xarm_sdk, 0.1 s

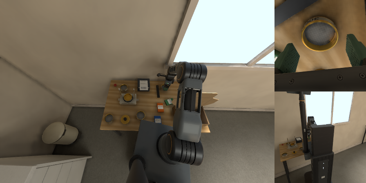R 588 26 58, -1 0 -100, 100 -9 -1, 94. Base. Head 13 58. Camera 8 182 782, 52 12 -85, 23 -97 0
arm.set_servo_cartesian([588.1, 26.3, 58.1, -179.4, 0.0, 84.7])
arm.set_gripper_position(848)
base.move(0.0, 0.0, 0.0)
head.move(13.1, 57.7)

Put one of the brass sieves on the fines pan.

arm.set_servo_cartesian([588.5, 27.3, 54.0, -179.8, 0.1, 84.7])
